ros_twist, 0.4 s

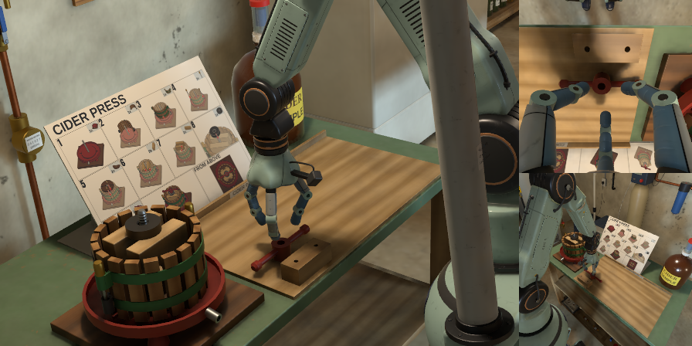R 364 55 85, 0 1 -100, 50 87 1, 51, tips 0 -34 147, 29 16 147, -29 17 146. Base. Camera -476 1050 865, 58 -67 -46, -78 -62 -8

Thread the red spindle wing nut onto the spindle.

twist: {linear: {x: -0.007, y: -0.018, z: -0.029}, angular: {x: 0.01, y: 0.00, z: 0.02}}
gripper: {position: 0.052}
thumb: {thumb_x: 0.000, thumb_y: 0.000, thumb_z: 0.000}
index: {index_x: 0.000, index_y: 0.000, index_z: 0.000}
middle: {middle_x: 0.000, middle_y: 0.000, middle_z: 0.000}
cmd_vel: {linear: {x: 0.000, y: 0.000}, angular: {z: 0.000}}
